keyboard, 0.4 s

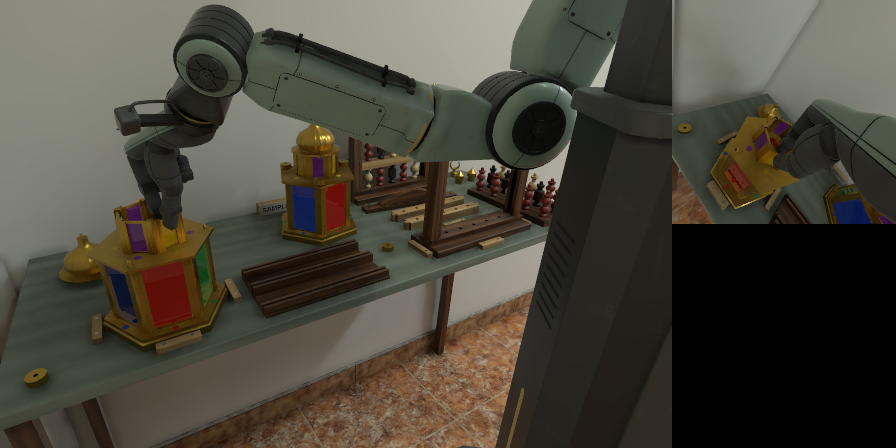R -245 238 530, -8 100 6, -76 -10 64, 0, tips 20 45 149, 23 64 151, 8 54 75, -14 51 67. Base. Camera 423, 0 43 90, 100 1 0

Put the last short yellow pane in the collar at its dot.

> r6 thumb 1 -4 -1 index 0 7 0
